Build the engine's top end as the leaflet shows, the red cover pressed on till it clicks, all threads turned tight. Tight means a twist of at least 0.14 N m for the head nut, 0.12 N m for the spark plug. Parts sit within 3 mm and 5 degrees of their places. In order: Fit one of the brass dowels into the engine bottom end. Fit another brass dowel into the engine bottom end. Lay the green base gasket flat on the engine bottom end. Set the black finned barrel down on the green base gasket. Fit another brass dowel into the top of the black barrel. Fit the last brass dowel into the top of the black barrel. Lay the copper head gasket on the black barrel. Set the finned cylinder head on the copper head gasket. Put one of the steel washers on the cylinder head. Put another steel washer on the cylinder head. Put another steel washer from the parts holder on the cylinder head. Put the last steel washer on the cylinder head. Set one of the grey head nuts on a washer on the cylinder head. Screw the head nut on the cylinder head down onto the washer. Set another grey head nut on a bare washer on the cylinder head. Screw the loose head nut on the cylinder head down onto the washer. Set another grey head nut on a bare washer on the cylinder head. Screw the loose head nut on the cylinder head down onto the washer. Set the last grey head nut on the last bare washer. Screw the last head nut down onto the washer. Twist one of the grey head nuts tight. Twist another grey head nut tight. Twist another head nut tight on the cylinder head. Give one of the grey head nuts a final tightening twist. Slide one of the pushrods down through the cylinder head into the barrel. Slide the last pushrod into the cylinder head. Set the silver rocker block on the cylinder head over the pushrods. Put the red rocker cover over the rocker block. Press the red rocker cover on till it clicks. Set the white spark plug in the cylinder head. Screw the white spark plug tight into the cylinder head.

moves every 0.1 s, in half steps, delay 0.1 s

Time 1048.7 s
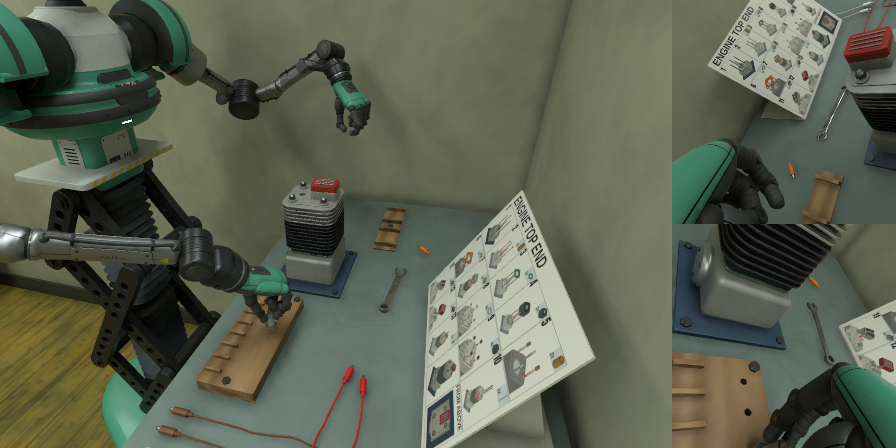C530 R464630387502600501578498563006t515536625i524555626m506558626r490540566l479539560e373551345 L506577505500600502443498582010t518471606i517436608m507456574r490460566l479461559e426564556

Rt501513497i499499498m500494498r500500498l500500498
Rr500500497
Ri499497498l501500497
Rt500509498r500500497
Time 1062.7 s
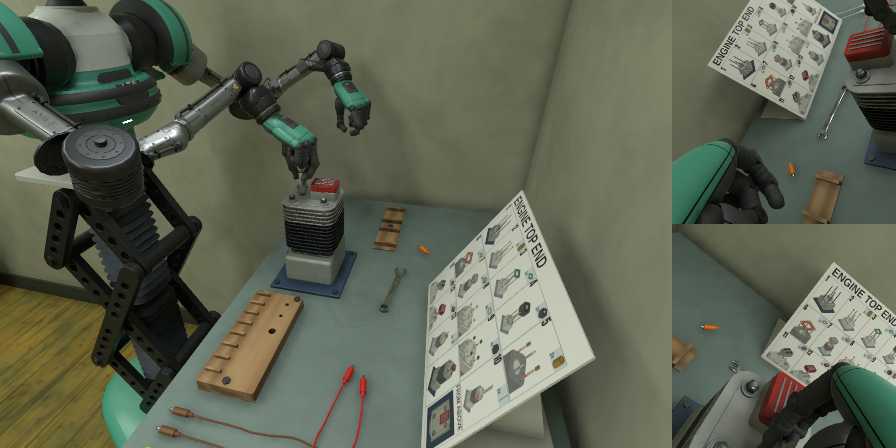C530 R478583448501600499596499471002t515536624i524552625m507555626r490542556l478542551e415552381 L507577505500600502443499582010t518471606i518436608m507456574r490460566l479461559e426564556

Rt502511496i499497498m499491495
hold
Rt502510497i499497499m499492496
Rt501505499i499499500m500496499
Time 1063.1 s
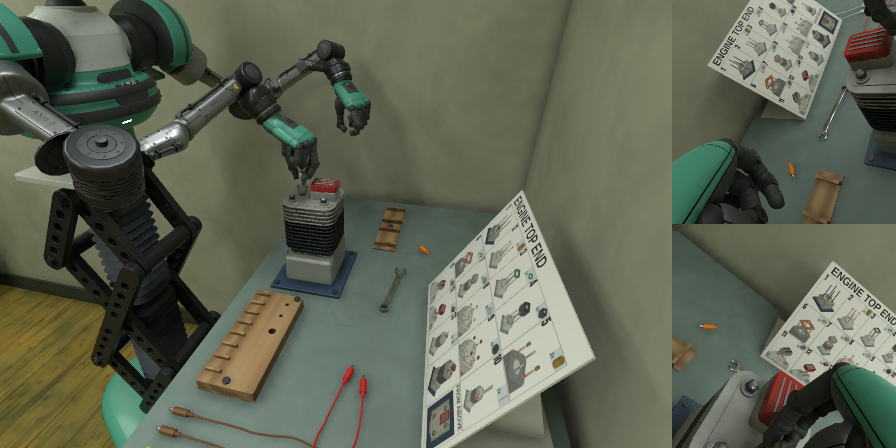C530 R478583448500600499596500471003t515536624i524553625m507555625r490543556l478542551e415551381 L506577505500600502443498582010t518471606i518436608m507456574r490460566l479461559e426564556

Rt499500500i500500501m500501500
Rt500499500i500501500m500501500
Rt500499500i500501500m500502500
Rt500498499i500502499m500502499
Rt500496500i500504500m500504500
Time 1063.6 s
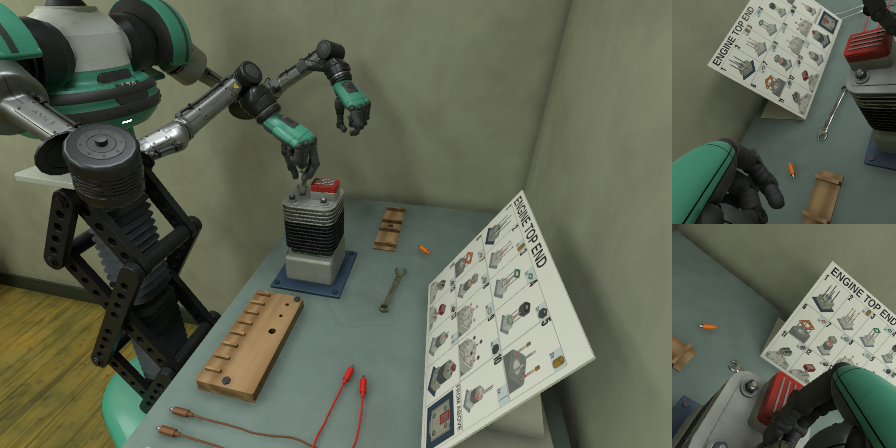C530 R478583448500600499596500471007t515534624i524555626m507557626r490543556l478542551e415551381 L506577505500600502443498582010t518471606i518436608m507456574r490460566l479461559e426564556

Rt500495500i500508500m500506500r500498503l501498502
Rt500497500m500504500r500497504l500499503
Rt501500500r500498506l501498506
Rt500501500l500499503
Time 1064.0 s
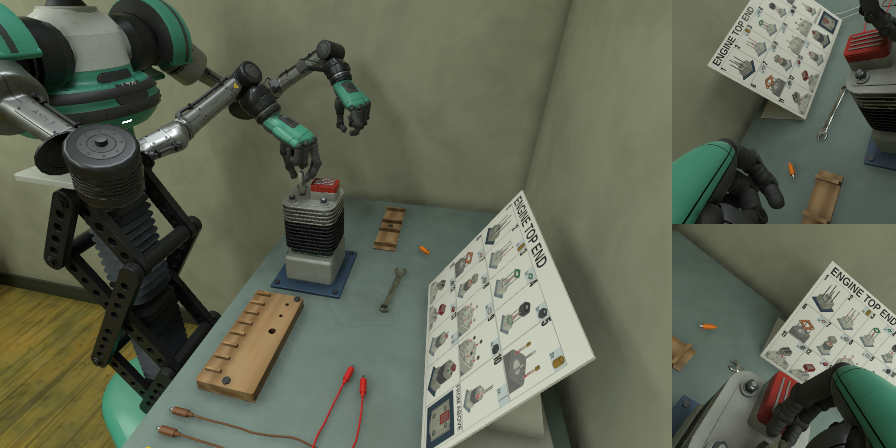C530 R478583448500600499596500471017t515530624i524562625m507563626r490540559l478541553e415551381 L506577505500600502443498582010t518471606i518436608m507456574r490460566l479461559e426564556

R500500500500466502500r500500503l501498503
R500500500500422502500r500500502l501499503
R498498498500392500500r500500502e468480425
R498498496500384500500r500500502l500500502
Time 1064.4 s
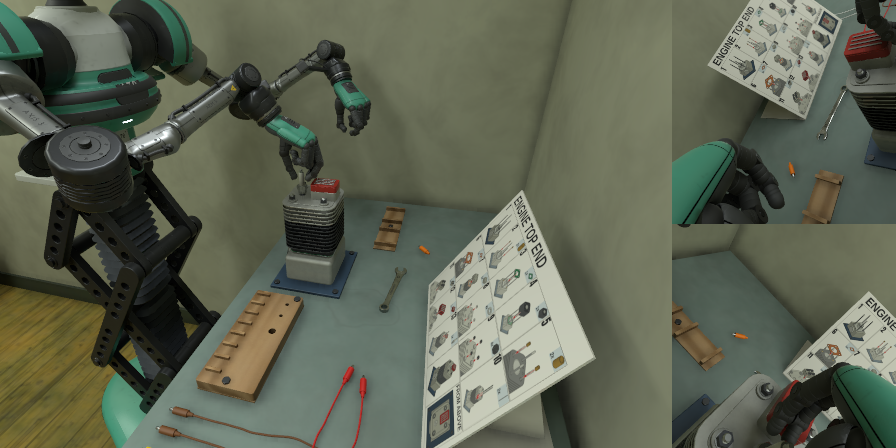C530 R478583448499600499600501505017t515531624i524563625m507563625r490540564l479539558e413551376 L506577505500600502443499582010t518471606i518436608m507456574r490460566l479461559e426564556

R500498496502386500500r500500502
R502498500502390500500e493474475
R502498500502392500500
R502498500502392500500
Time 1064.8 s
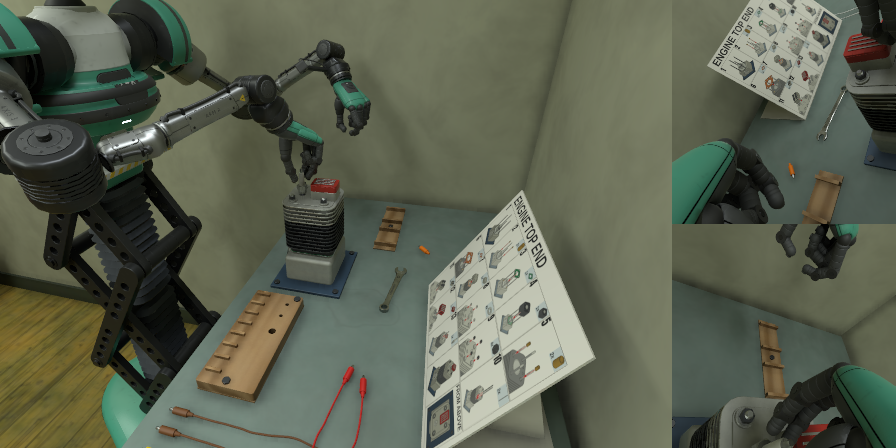C530 R478583447499600498565502576017t515531624i524563625m507563625r490540566l479539559e409546367 L506577505500600502443498582010t518471606i518436608m507456574r490460566l479461559e426564556

R502500500502392500500
R500498502502388500500
R500500502502384502500e553472583
R500500502500382502500
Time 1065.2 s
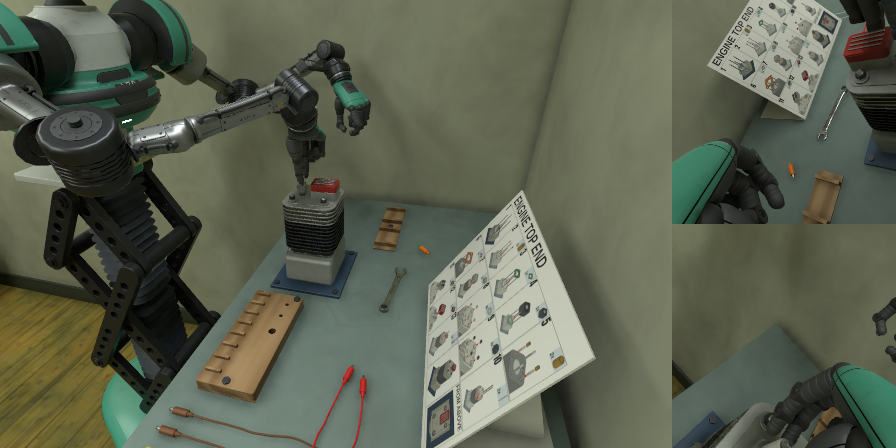C530 R478583447500600499492501600017t515531624i524563625m507563625r490540566l479539559e415543375 L506577505500600502443498582010t518471606i518436608m507456574r490460566l479461559e426564556

R500498502500400500500
R498498502500444500500
hold
hold
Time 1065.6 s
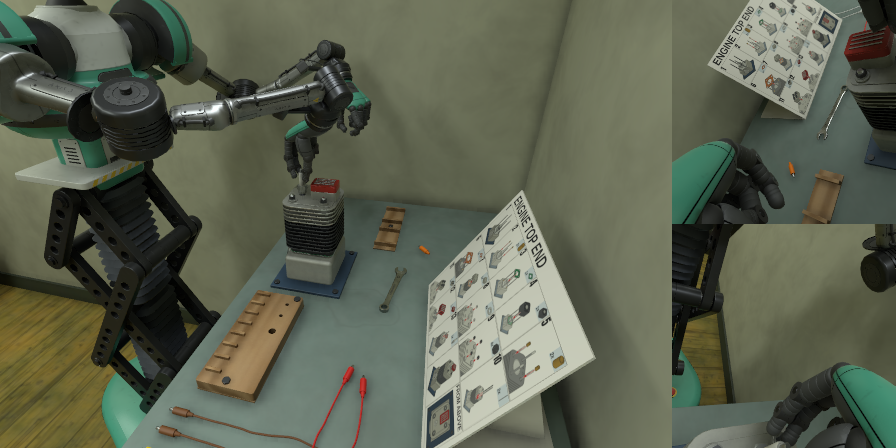C530 R478583448499600500440500580017t515531624i524563625m507563625r490540566l479539559e424537392 L507577505500600502443499582010t518471606i518436608m507456574r490460566l479461559e426564556

hold
hold
R500500500500498500500t500504500i500495500m500495500
Rt500505500
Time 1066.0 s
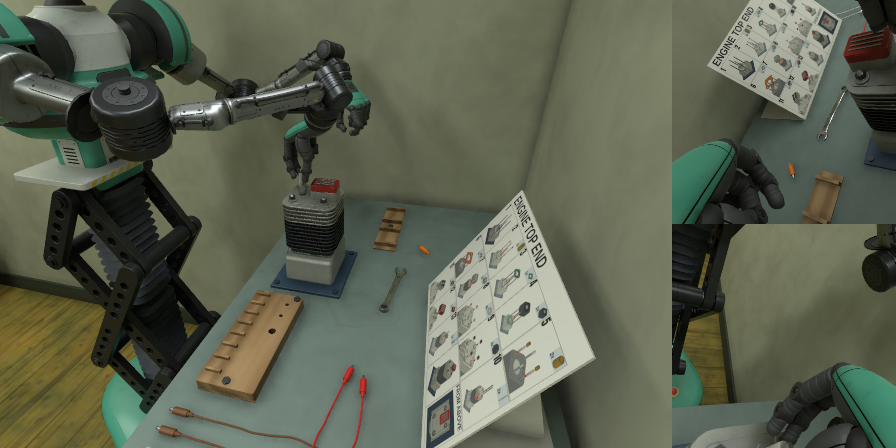C530 R478583447499600500440500580017t515531624i524563625m507563625r490540566l479539559e424537392 L506577505500600502443498582010t518471606i518436608m507456574r490460566l479461559e426564556

Ri500495500m500495500
Rt500504500i500494500m500494500
Rt500499500i500495500m500495500
Ri500494500m500499500
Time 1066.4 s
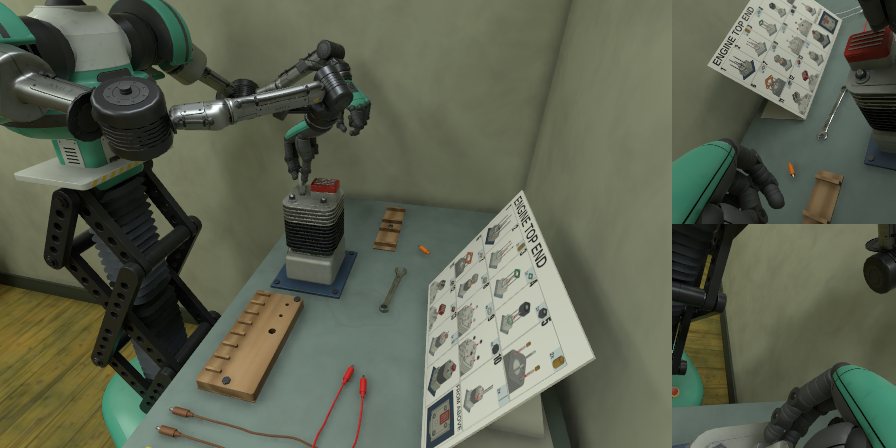C530 R478583447499600500440500580006t515535625i524556626m507557626r490540566l479539559e424537392 L506577505500600502443498582010t518471606i518436608m507456574r490460566l479461559e426564556

Rt501504499i499498499m499497498
Rt501512497i498497498m499494497r500500498l500501499
Rt501515496i498496498m499493497r500500497l501500497
R500500500t501513496i499495498l501501497
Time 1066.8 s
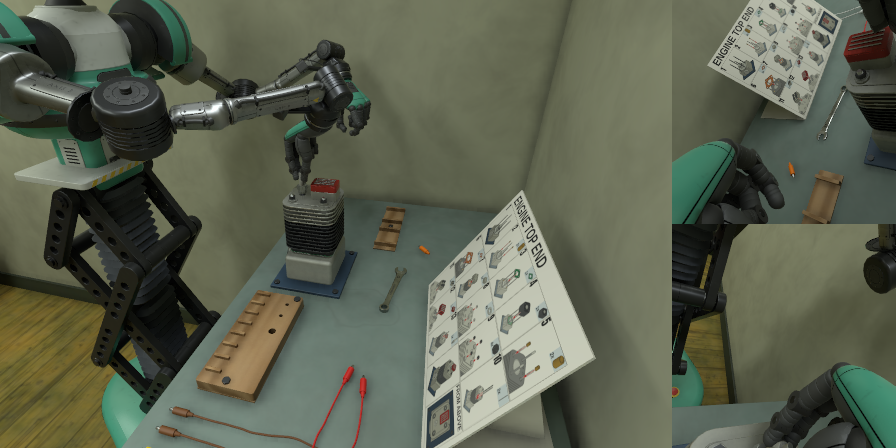C530 R478583447499600500440500580004t515536624i523553625m506555625r490540565l478539559e424537392 L506577505500600502443499582010t518471606i518436608m507456574r490460566l479461559e426564556

R500500502500516500500r500500497
R500500502500552498500m500493497r500500497l501501498e480514442
R500500500500584498500l500500498
R500498498500598500500r500500497l500500498
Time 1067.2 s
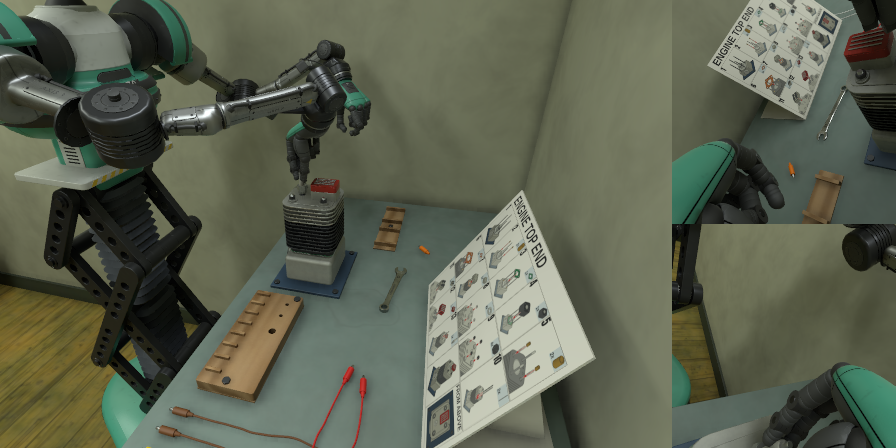C530 R478583447500600499460501592002t515537624i524553625m506555625r490540561l479540555e422538387 L506577505500600502443499582010t518471606i518436608m507456574r490460566l479461559e426564556

R500498500502600500500t501512496i498495498l500500498
R500498500502600500500t501513495i498494497m500492496r500501497l500501498e458504428
R498498500502600500500t502515495i498493497m499491496l500501498
R500498500500600500500t502516494m499491495r500501498
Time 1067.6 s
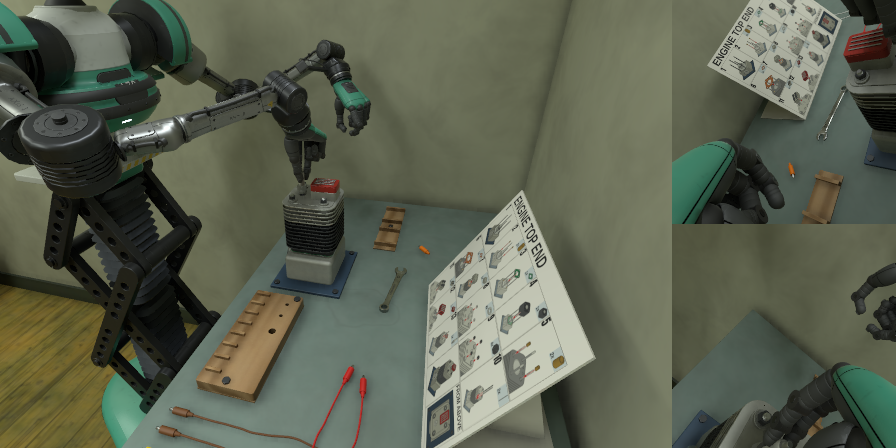C530 R478583447500600499530501595002t514537624i524553625m507555626r490541558l479540553e413542370 L506577505500600502443499582010t518471606i518436608m507456574r490460566l479461559e426564556

R498498500500600500500i498492497r500501498l500501499
R500498502502600500500l500501499
R500498502502600500500
R500498502500600500500r499502499
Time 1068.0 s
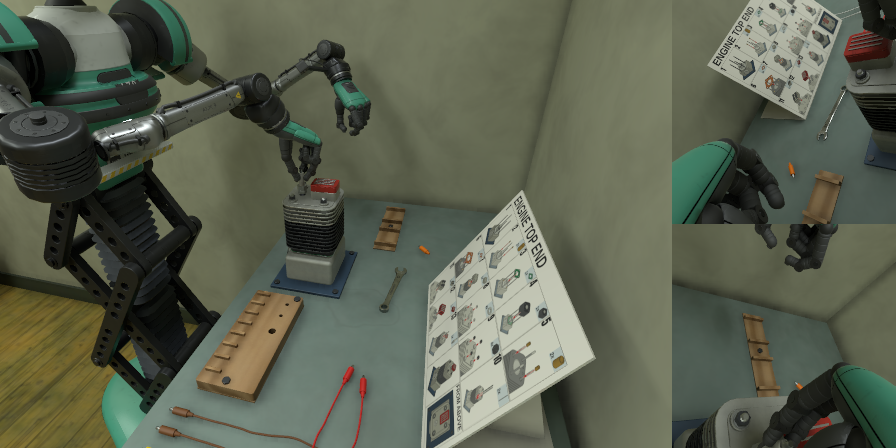C530 R478583447500600499585501553001t514537624i524553625m506555625r490542556l478542551e409541365 L506577505500600502443498582010t518471606i518436608m507456574r490460566l479461559e426564556

R500498502500602500500
R500498502500602500500
R500498500500586500500e533508565
R500498500498550500500
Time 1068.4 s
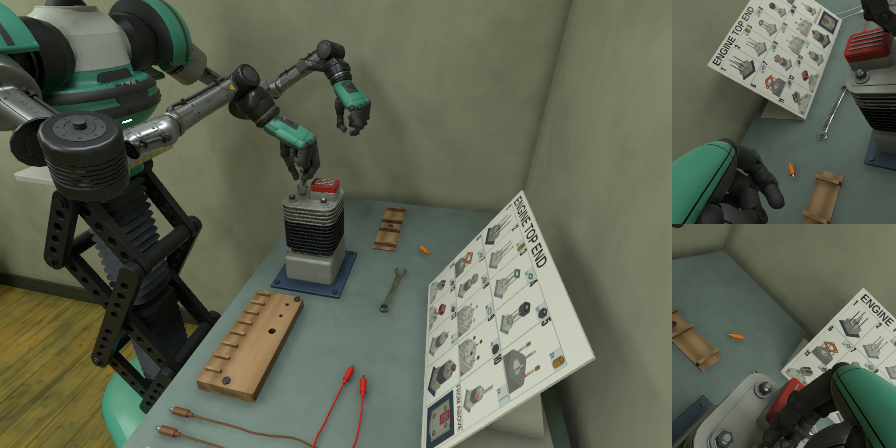C530 R478583448500600500599500484001t513538624i524552625m506556625r490543556l478542551e414545374 L506577505500600502443498582010t518471606i518436608m507456574r490460566l479461559e426564556

hold
Rt504514496i498495498
Rt504512496m500491496
Rt504510497i499496499m500492497
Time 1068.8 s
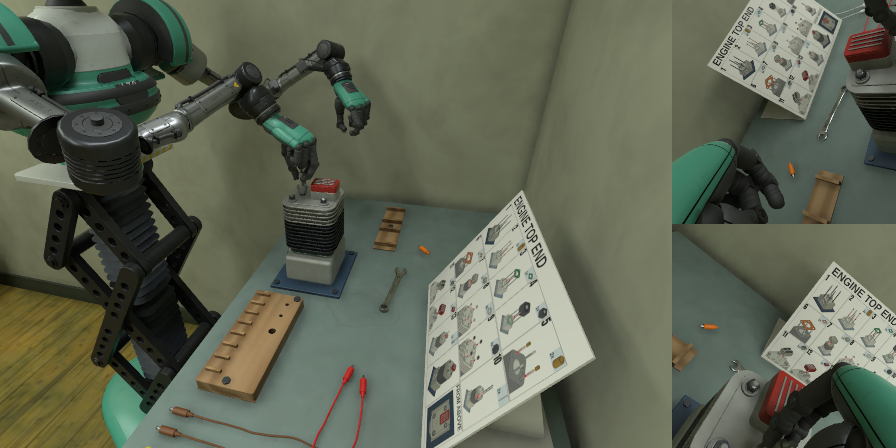C530 R478583448500600499596499471001t513537624i524552625m506556625r490543556l478542551e417545379 L506577505500600502443498582010t518471606i518436608m507456574r490460566l479461559e426564556

Ri499496498
R498496498
hold
Rt503512496i498495498m499491495
